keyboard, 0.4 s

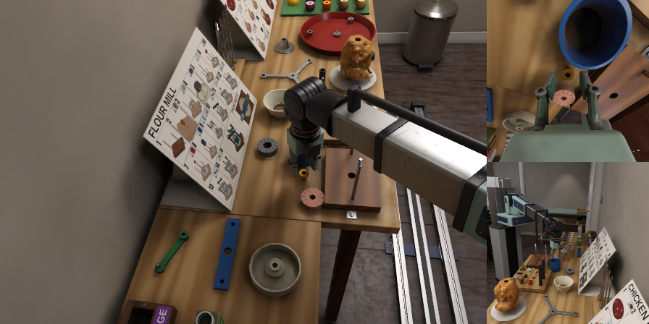R 76 731 586, 0 100 0, 94 0 35, 42. Camera 779, -8 76 64, 99 11 0

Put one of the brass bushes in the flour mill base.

> f7
